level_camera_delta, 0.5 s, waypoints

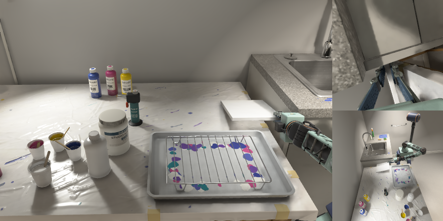R 446 593 978, 6 32 95, 0 95 -32, 19. Camera 652, 0 49 87, 100 1 0

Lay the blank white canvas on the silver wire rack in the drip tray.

R500487501505500500499
